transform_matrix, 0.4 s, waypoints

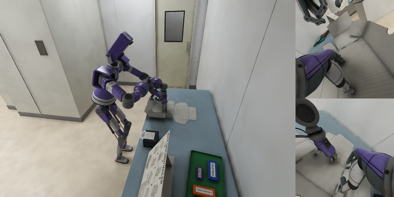R 465 -61 156, -11 -1 -99, 99 7 -11, 30, tips 16 16 107, 16 78 107, 6 43 74, -10 40 66. L 520 41 16, 1 -1 -100, -22 98 -1, 87, tips 15 3 125, 21 -99 126, 3 -99 125, -12 -100 122. Base. Camera 675 -1299 995, -19 82 -54, 98 20 -4
right matrix: -0.073 0.991 -0.112 0.465 0.997 0.073 -0.008 -0.061 0.000 -0.112 -0.994 0.156; gripper: 0.030; thumb: 0.016 0.016 0.107; index: 0.016 0.078 0.107; middle: 0.006 0.043 0.074; ring: -0.010 0.040 0.066
left matrix: -0.975 -0.220 0.014 0.520 -0.220 0.975 -0.006 0.041 -0.013 -0.009 -1.000 0.016; gripper: 0.087; thumb: 0.015 0.003 0.125; index: 0.021 -0.099 0.126; middle: 0.003 -0.099 0.125; ring: -0.012 -0.100 0.122
base: 0.000 0.000 0.000

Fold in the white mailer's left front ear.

right matrix: -0.360 0.932 -0.048 0.469 0.933 0.359 -0.019 -0.047 0.000 -0.052 -0.999 0.142
left matrix: -0.976 -0.217 0.001 0.516 -0.217 0.976 0.001 0.044 -0.001 0.001 -1.000 0.002; gripper: 0.086; index: 0.021 -0.098 0.126; middle: 0.004 -0.100 0.126
